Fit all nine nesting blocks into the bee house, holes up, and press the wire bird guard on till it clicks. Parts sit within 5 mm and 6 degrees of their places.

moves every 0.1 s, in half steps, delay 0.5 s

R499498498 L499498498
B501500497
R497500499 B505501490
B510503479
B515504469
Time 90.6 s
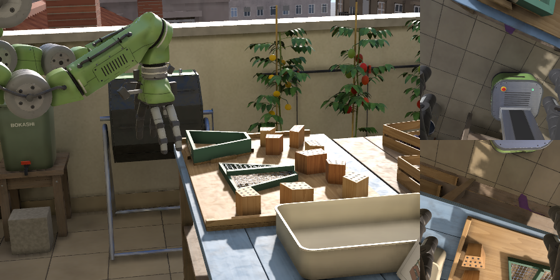C516 R468599595500600500453500588126t518426647i518574647m482574647r482426647e401563568 L451609724500600500547500412126t518574647i518426647m482426647r482574647e389561681

B519505459
B523506450
L500500500 B527507441
B531507434
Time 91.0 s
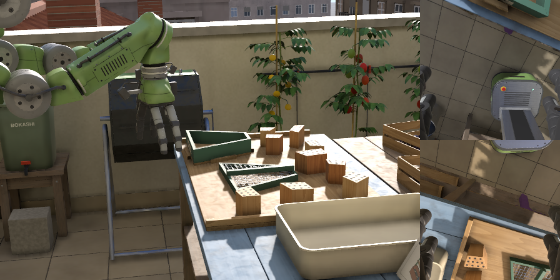C516 R468598593500600500455500589126t518426647i518574647m482574647r482426647e401563568 L455609722500600500545500411126t518574647i518426647m482426647r482574647e393561681

B534507428
B535508424
B537508421
B538508419
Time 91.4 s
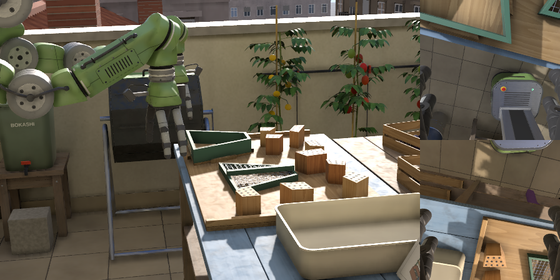C516 R474599583500600500468500595126t518426647i518574647m482574647r482426647e404563568 L480609714500600500532500405126t518574647i518426647m482426647r482574647e411561681

B539508417
B538508418
B537508421
B535508424
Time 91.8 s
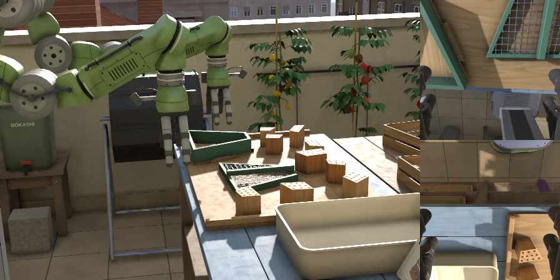C516 R480599567500600500490500599126t518426647i518574647m482574647r482426647e408563567 L514609692500600500510500401126t518574647i518426647m482426647r482574647e440561676

R496498498 B533508429
B530507436
B526506443
B522505451
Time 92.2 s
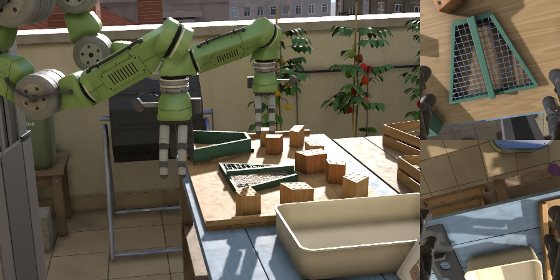C516 R482599547500600500514500599126t518426647i518574647m482574647r482426647e411563565 L545609661500600500486500401126t518574647i518426647m482426647r482574647e469561663

B518505460
B514504470
B509502480
B504501491
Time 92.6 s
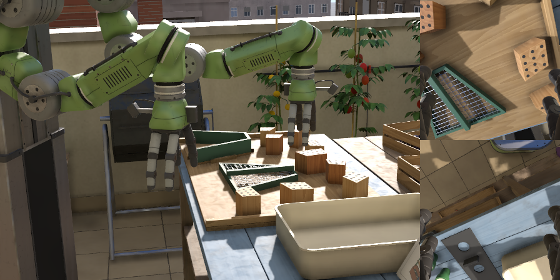C516 R480599532500600500533500594126t518426647i518574647m482574647r482426647e414563562 L563609631500600500467500406126t518574647i518426647m482426647r482574647e489561648

hold
hold
hold
hold
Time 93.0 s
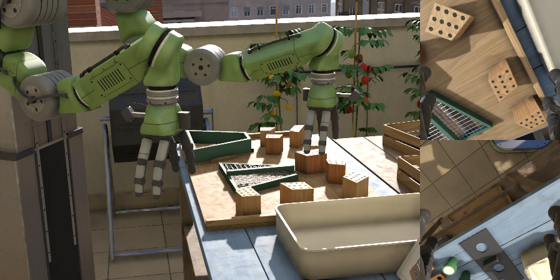C516 R477599524500600500542500591126t518426647i518574647m482574647r482426647e415563561 L570609615500600500458500409126t518574647i518426647m482426647r482574647e498561639

hold
L501508502500504500500t500498500i500502500m500502500r500498500
L499518506500510500500t500493500i500507500m500507500r500493500
L502530513500524500500t500488500i500512500m500512500r500488500
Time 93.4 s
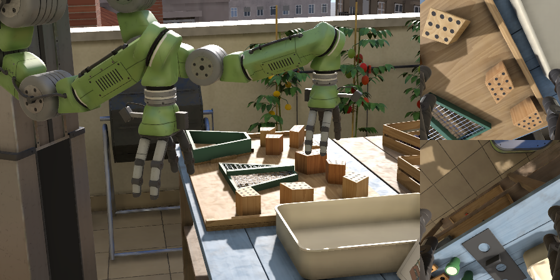C516 R476598524500600500542500591126t518426647i518574647m482574647r482426647e415563561 L570609615500600500458500409126t518574647i518426647m482426647r482574647e498561639

L505536523500542500500t500489500i500511500m500511500r500489500
L509526532499558498500t500491500i500511500m500511500r500489500
L514510536499568498500t500494500i500511500m500511500r500489500
L513500539500574500500t500495500i500511500m500511500r500489500
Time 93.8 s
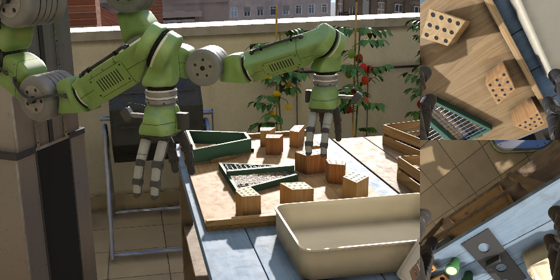C516 R477599524500600500542500591126t518426647i518574647m482574647r482426647e415563561 L570612616500600500453500412123t518569647i518431647m482431647r482569647e498562639

L513498539500576500500t500495500i500511500m500511500r500489500
L513498539499576498500t500494500i500509500m500509500r500491500
L513498539500578500500t500492500i500504500m500504500r500496500
Re502498499 L512498540502578499500t500491500i500503500m500503500r500497500e514512515
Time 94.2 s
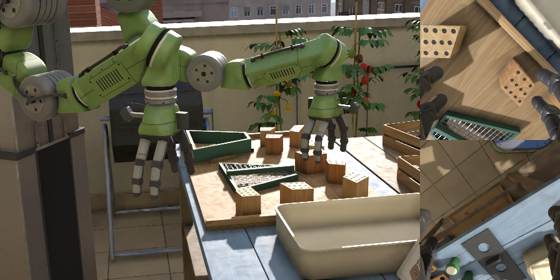C516 R477599524500600500542500591126t518426647i518574647m482574647r482426647e415563561 L573617622500600500425500434099t518558647i518443647m482443647r482557647e499566641

L513498539502576499500t500499500i500506500m500506500r500494500e514510515
L513500539500576500500t500487499i500526496m500526496r500474496e514508515
Re503500498 L513496539500576500500t500499500i500501500m500501500r500499500e515504516
L512498540500576500500t500493499i500505499m500505499r500495499
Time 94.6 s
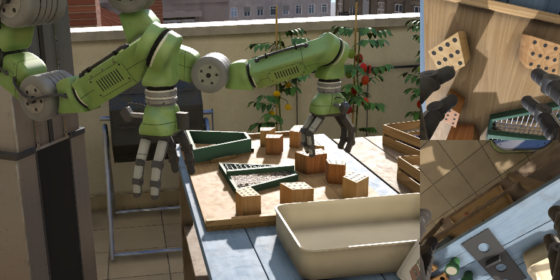C516 R477599524500600500542500591126t518426647i518574647m482574647r482426647e415563561 L576616631500600500400500492079t518549647i518454647m482454647r482546647e501567645

L513498539500576500500t500503500i500487501m500487501r500513501
L513498539500578500500
L513498539500578500500
L513498539499576498500
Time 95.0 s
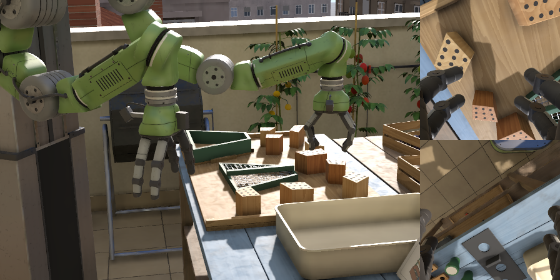C516 R477599524500600500542500591126t518426647i518574647m482574647r482426647e415563561 L579617638500600500408500540056t518541647i518469645m482469645r482531645e504569648

L513498539501576497500
L512498537502576499500
L512498537500576500500
L511506536500572500500
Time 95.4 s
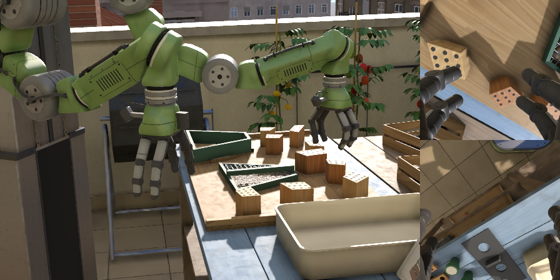C516 R477599524500600500542500591126t518426647i518574647m482574647r482426647e415563561 L582617646499600500444500583070t518543647i518458646m482458646r482542646e507569651

L510518534502566499500
L506538524502550499500
L504552517499534498500
L501546509499518498500
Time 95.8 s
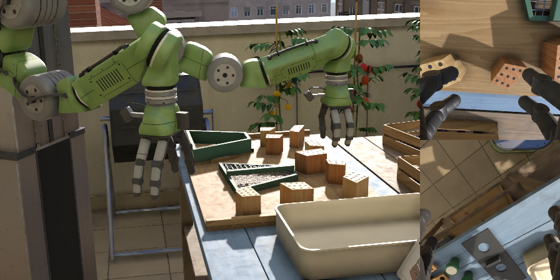C516 R477599524500600500542500591126t518426647i518574647m482574647r482426647e415563561 L586617655500600500496500600071t518544647i518457646m482457646r482543646e510568655

L498528504
L497510499
L496502498
hold
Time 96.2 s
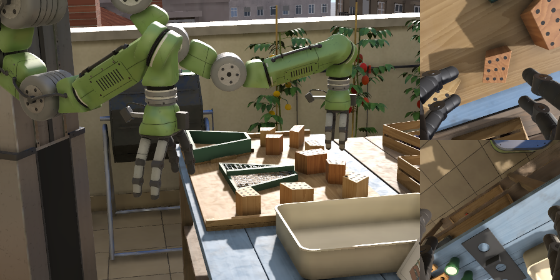C516 R477599524500600500542500591126t518426647i518574647m482574647r482426647e415563561 L588624660499600500533501594071t518544647i518457646m482457646r482543646e511570657

hold
hold
hold
L497496499
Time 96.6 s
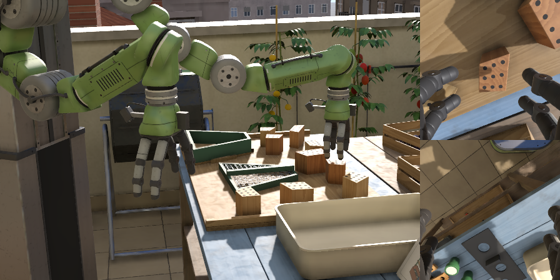C516 R477599524500600500542500591126t518426647i518574647m482574647r482426647e415563561 L588628661500600499536501593071t518544647i518457646m482457646r482543646e511571657

L494496499
hold
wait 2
L499506503t500495500i500505500m500505500r500495500
L502516506
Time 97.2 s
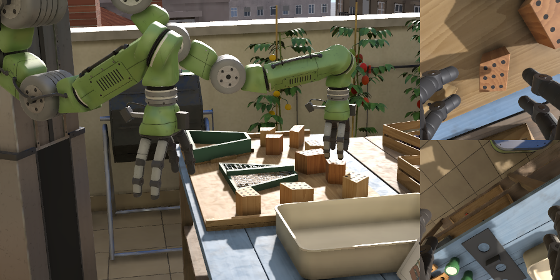C516 R477599524500600500542500591126t518426647i518574647m482574647r482426647e415563561 L588628661500600500536500593071t518544647i518457646m482457646r482543646e510571657

L500532507502500499500t500495500i500505500m500505500r500495500
L501542504t500495500i500505500m500505500r500495500
L499538503t500495500i500505500m500505500r500495500
L498524501t500495500i500505500m500505500r500495500
Lt500495500i500505500m500505500r500495500
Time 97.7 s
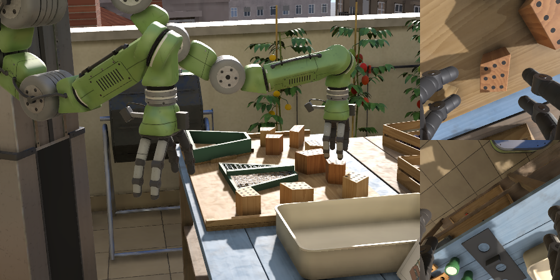C516 R477599524500600500542500591126t518426647i518574647m482574647r482426647e415563561 L588629661500600500536500593067t518541647i518458646m482458646r482542646e511571658

L497500499t500495500i500505500m500505500r500495500
Lt500495500i500505500m500505500r500495500
Lt500495500i500505500m500505500r500495500
Lt500495500i500505500m500505500r500495500
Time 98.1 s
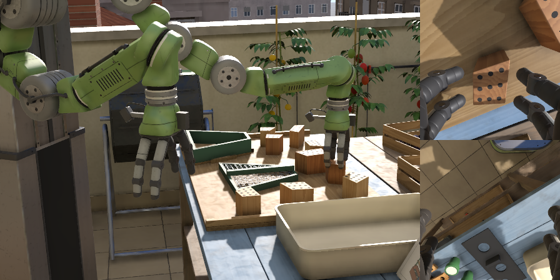C516 R477599524500600500542500591126t518426647i518574647m482574647r482426647e415563561 L588637662500600500536500593055t518535647i518464647m482464647r482536647e511571658

Lt500495500i500505500m500505500r500495500
Lt500499500i500501500m500505500r500495500
L497498499t500498500i500502500m500502500r500498500
Lt500492497i500512497m500511497r500490497
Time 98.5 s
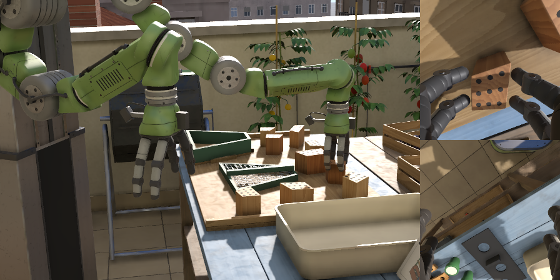C516 R477599524500600500542500591126t518426647i518574647m482574647r482426647e415563561 L588638662500600500536500593044t518529647i518470647m482470647r482530647e511571658

Lt500485495i500521493m500520493r500480493
L497496499t500481493i500526490m500526490r500475490
L497488499m500525491r500476491
L497476499i500525491
L497450499
L494426502500498500500
L488414510500492500500
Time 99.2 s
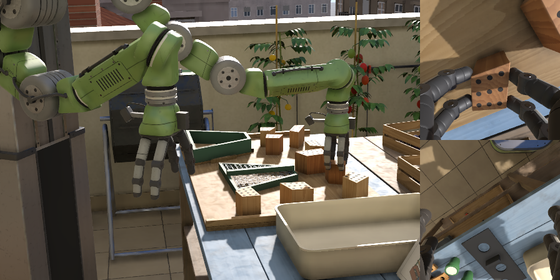C516 R477599524500600500542500591126t518426647i518574647m482574647r482426647e415563561 L588638662500600500536500593036t518525646i518473646m482474646r482525646e511572658

L473418525501482502500
L452442548499464503500
L432468568498448501500e456522528
L419488584498436501500e444532532
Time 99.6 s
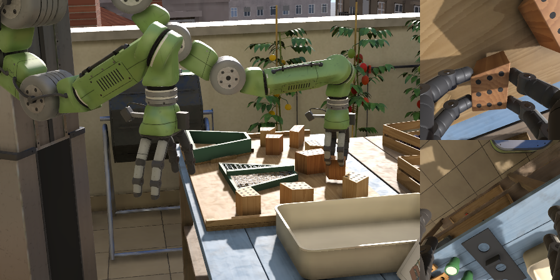C516 R477599524500600500542500591126t518426647i518574647m482574647r482426647e415563561 L588631662501600500536500593035t518525646i518474646m482474646r482525646e510571658

L410496592501430502500e441530534
L406498594501426502500
L406500594499426503500
L406500594499426503500
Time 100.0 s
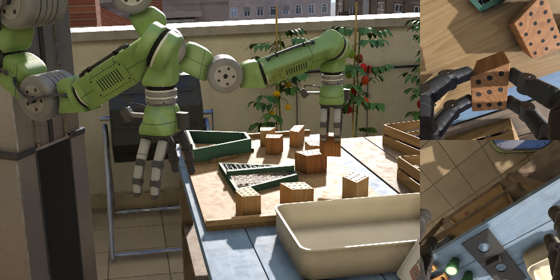C516 R477599524500600500542500591126t518426647i518574647m482574647r482426647e415563561 L581617669501600500518500598035t518525646i518474646m482474646r482525646e504573662

L406500594499426503500
L406500594501426502500
L406500594501426502500
L405498595501426502500
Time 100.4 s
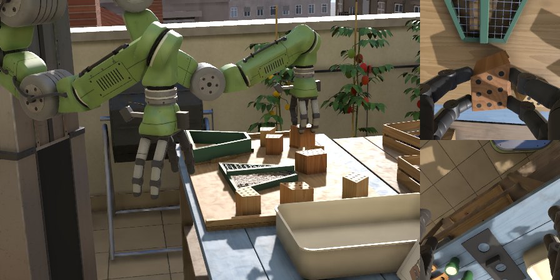C516 R477599524500600500542500591126t518426647i518574647m482574647r482426647e415563561 L563616688501600500468500595035t518525646i518474646m482474646r482525646e491578668

L405498593501428502500
L409498591501428502500
L412500588501432502500
L425500575501442502500
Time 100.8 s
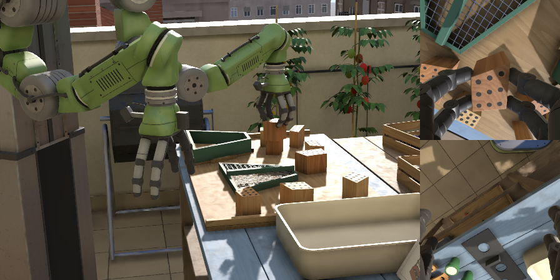C516 R477599524500600500542500591126t518426647i518574647m482574647r482426647e415563561 L544616708500600500424500565035t518525646i518474646m482474646r482525646e479578672

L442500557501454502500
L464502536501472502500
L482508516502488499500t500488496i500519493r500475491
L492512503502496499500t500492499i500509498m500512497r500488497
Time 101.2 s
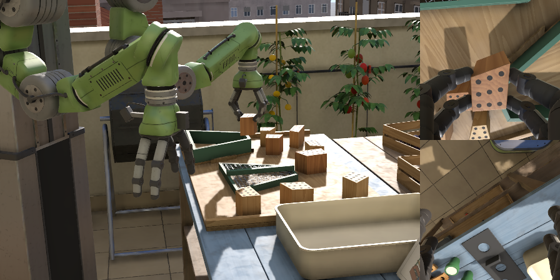C516 R477599524500600500542500591126t518426647i518574647m482574647r482426647e415563561 L525616727500600500401500517035t518525646i518474646m482474646r482525646e472577677

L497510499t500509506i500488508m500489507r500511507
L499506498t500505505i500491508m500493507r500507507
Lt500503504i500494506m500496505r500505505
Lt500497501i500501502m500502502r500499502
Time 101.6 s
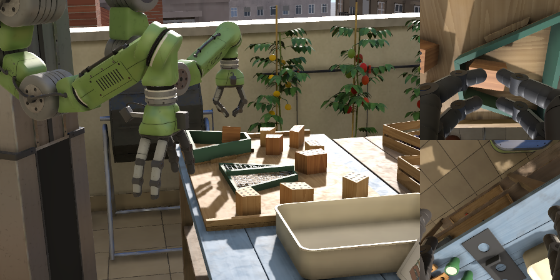C516 R477599524500600500542500591126t518426647i518574647m482574647r482426647e415563561 L514617738500600499401499488000t518509641i518495639m482493640r482506639e469576680

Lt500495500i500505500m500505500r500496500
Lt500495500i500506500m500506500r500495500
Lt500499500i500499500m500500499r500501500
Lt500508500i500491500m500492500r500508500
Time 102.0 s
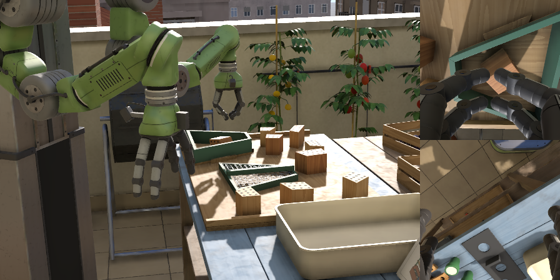C516 R477599524500600500542500591126t518426647i518574647m482574647r482426647e415563561 L514619739500600500401500487011t518514646i518488646m482487646r482513646e469577680

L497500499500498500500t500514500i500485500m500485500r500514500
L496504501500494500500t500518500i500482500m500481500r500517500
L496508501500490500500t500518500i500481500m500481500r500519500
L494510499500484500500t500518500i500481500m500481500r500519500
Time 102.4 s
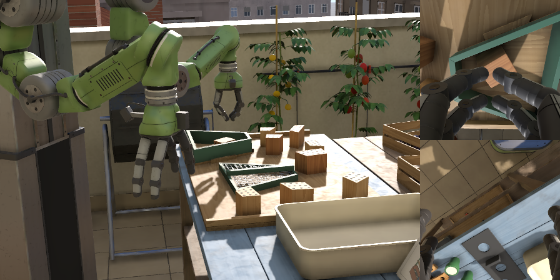C516 R477599524500600500542500591126t518426647i518574647m482574647r482426647e415563561 L514619739500600500401500488001t518509647i518492647m482492647r482509647e469577680

L493514500500480500500t500518500i500481500m500481500r500519500
L491516501500480500500t500513500i500485500m500485500r500515500
L493516500500480500500t500508500r500509500
L493516500502478499500
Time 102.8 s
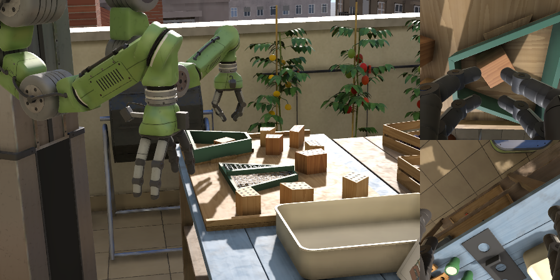C516 R477599524500600500542500591126t518426647i518574647m482574647r482426647e415563561 L514620739500600500401500485032t518525647i518477647m482477647r482523647e469578679

L493518500502478499500
L491518501500480500500
L493516500500480500500
L494514502500480500500
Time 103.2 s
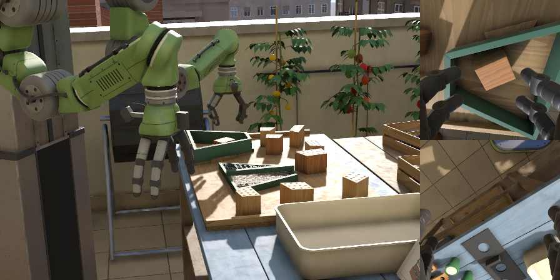C516 R477599524500600500542500591126t518426647i518574647m482574647r482426647e415563561 L513623739500600500404500471073t518545647i518456647m482456647r482544647e468579679

L493516500500478500500
L491516501500478500500
L493518500502480499500
L494514502501482497500
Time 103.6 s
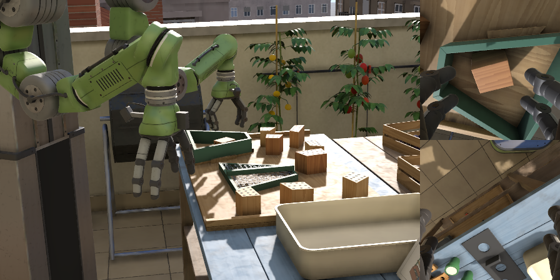C516 R477599524500600500542500591126t518426647i518574647m482574647r482426647e415563561 L512627739500600500410500457077t518546647i518454647m482454647r482546647e467580678

L494510502500484500500
L496506501500490500500
L497504499500494500500
hold
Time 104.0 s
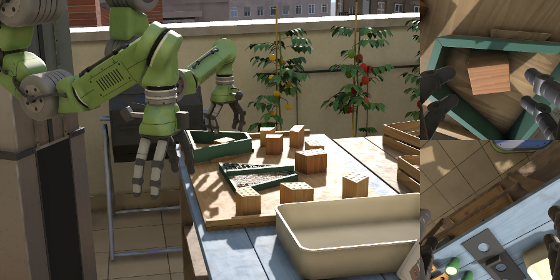C516 R477599524500600500542500591126t518426647i518574647m482574647r482426647e415563561 L510631740499600500418499443077t518546647i518454647m482454647r482546647e466581677

L499498498
hold
hold
L497502499
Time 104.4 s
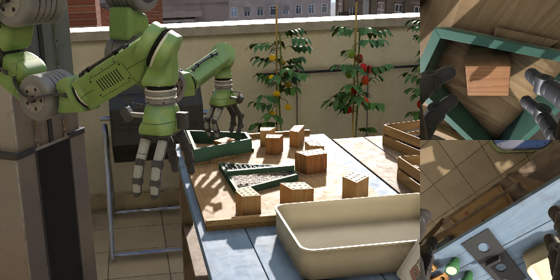C516 R477599524500600500542500591126t518426647i518574647m482574647r482426647e415563561 L510634740500600500424500435077t518546647i518454647m482454647r482546647e466581677

L497508499
L499518498
L500528500502500499500
L500532500
L499530498
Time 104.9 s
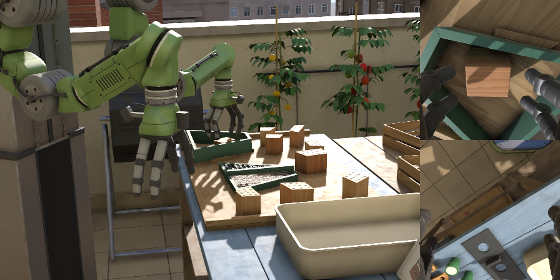C516 R477599524500600500542500591126t518426647i518574647m482574647r482426647e415563561 L510634740500600500424500435077t518546647i518454647m482454647r482546647e466581677

L499520498
L497512499
hold
hold
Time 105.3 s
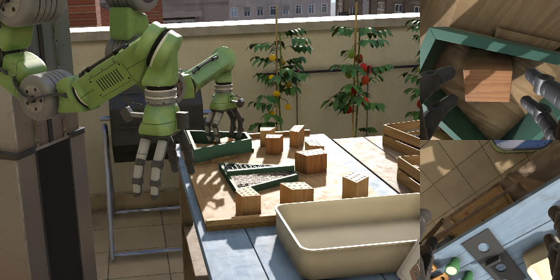C516 R477599524500600500542500591126t518426647i518574647m482574647r482426647e415563561 L510638740500600500424500435077t518546647i518454647m482454647r482546647e466583677

hold
L499500498t500495500i500504500m500505500r500495500
hold
Li500504500r500495500
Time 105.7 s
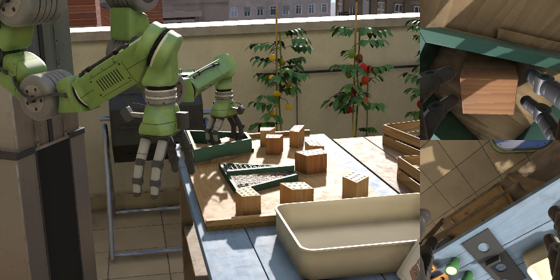C516 R477599524500600500542500591126t518426647i518574647m482574647r482426647e415563561 L510643740500600500424500435077t518546647i518454647m482454647r482546647e466584677

Lt500495500i500505500m500505500r500495500
Li500505500m500505500r500495500
Lt500495500i500505500m500505500r500495500
Lt500495500i500505500m500505500r500495500
Lt500495500i500505500m500505500r500495500
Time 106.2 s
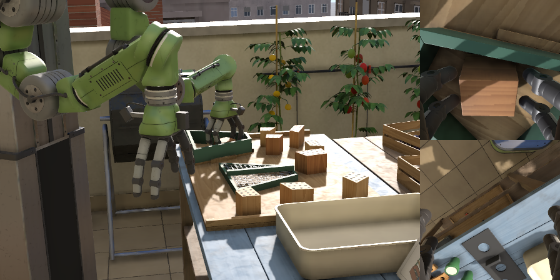C516 R477599524500600500542500591126t518426647i518574647m482574647r482426647e415563561 L510643740500600500424500435070t518542647i518456647m482457647r482542647e466584677

Lt500499500i500501500m500501500r500499500
Lt500494498i500510498m500510498r500490498
Lt500487497i500520496m500520496r500480496
Lt500481495i500528493m500528493r500473493
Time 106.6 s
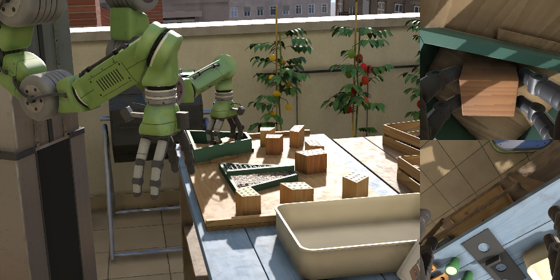C516 R477599524500600500542500591126t518426647i518574647m482574647r482426647e415563561 L510643740500600500424500435058t518536647i518462647m482463647r482537647e466584677

Li500526493m500526493
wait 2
L497486499
L497472499
L497446499
L499426498
L501428497
L502444496500506500500
L512470485500520500500e507496500
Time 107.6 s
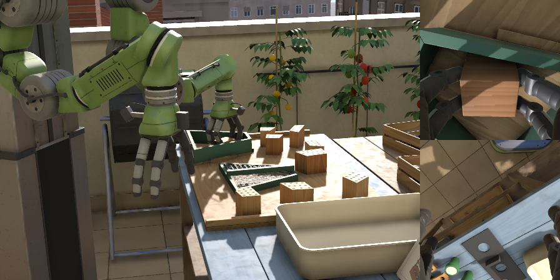C516 R477599524500600500542500591126t518426647i518574647m482574647r482426647e415563561 L510641740500600500424500435054t518535646i518464646m482465646r482535646e466583677

L525488472500538500500e508504495
Re500498500 L540498455498558501500e511510488
L552498445498574501500
L559498437500582500500
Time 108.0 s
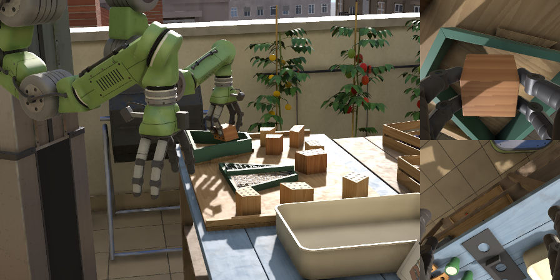C516 R477599524500600500542500591126t518426647i518574647m482574647r482426647e415563561 L510628740500600501424501435054t518535646i518464646m482465646r482535646e466579677

L560498435499586498500
L558498436499584498500
L555498438500580500500
L544500450500566500500
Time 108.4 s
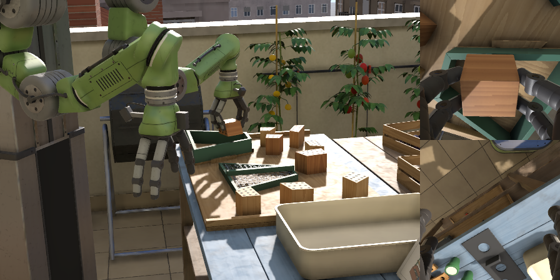C516 R477599524500600500542500591126t518426647i518574647m482574647r482426647e415563561 L517626733500600500407500463054t518535646i518464646m482465646r482535646e469580675

L533504462499548498500
L517522479499528498500
L506544491499512498500
L499564498
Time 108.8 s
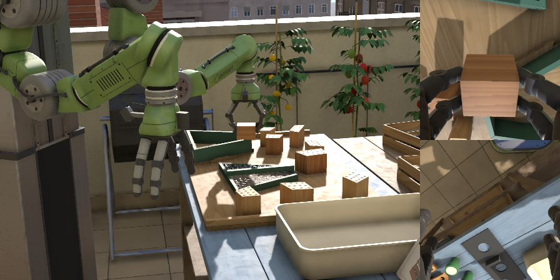C516 R477599524500600500542500591126t518426647i518574647m482574647r482426647e415563561 L530626719500600501403500524054t518535646i518464646m482465646r482535646e472581672

L497572499500500500500
L497556499
L497532499
hold
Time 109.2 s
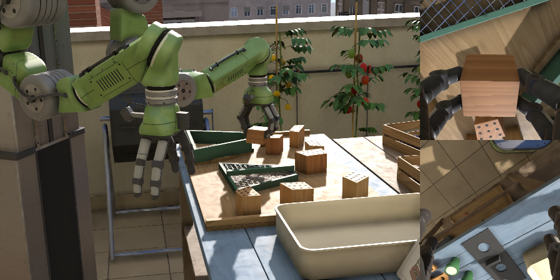C516 R477599524500600500542500591126t518426647i518574647m482574647r482426647e415563561 L537629713500600500415500553054t518535646i518464646m482465646r482535646e474583670

L496500501
hold
L497498499
hold
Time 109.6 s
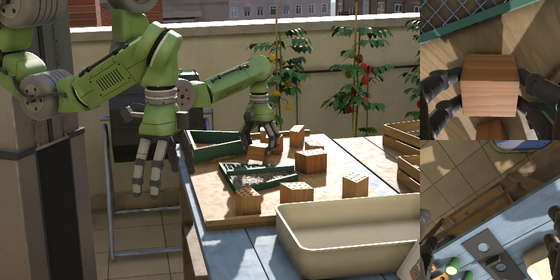C516 R477599524500600500542500591126t518426647i518574647m482574647r482426647e415563561 L537642712500600500415500553054t518535646i518464646m482465646r482535646e473587670

L500502500
L500506500
L500506500
L499506498
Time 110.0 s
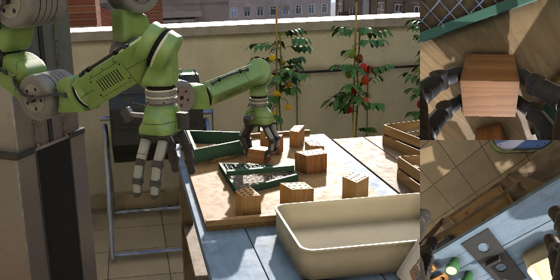C516 R477599524500600500542500591126t518426647i518574647m482574647r482426647e415563561 L537643713500600500415500553054t518535646i518464646m482465646r482535646e473587670

L497502499
hold
L497498499499500498500
hold
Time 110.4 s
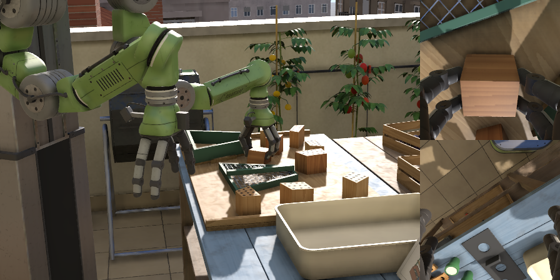C516 R477599524500600500542500591126t518426647i518574647m482574647r482426647e415563561 L537645713500600500415500553054t518535646i518464646m482465646r482535646e473587670

hold
Lt500487497i500519496m500519496r500480495
Lt500495499i500507499m500507499r500493499
Lt500501500i500499500m500499500r500501500
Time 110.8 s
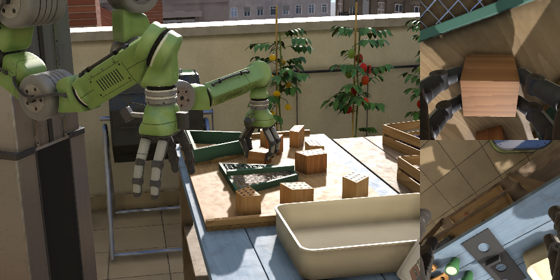C516 R477599524500600500542500591126t518426647i518574647m482574647r482426647e415563561 L537645713500600500415500553054t518535646i518464646m482465646r482535646e473587670

L497496499t500501500i500499500m500499500r500501500
L497486499t500502500i500498500m500498500r500502500
L497472499t500502500i500498500m500498500r500502500
L498450501t500506500i500495500m500495500r500505500
L497438499500502500500t500506500i500494500m500494500r500506500
L496450501499512496500t500505500
L494472502499526491500
L491490504498544487500i500499500
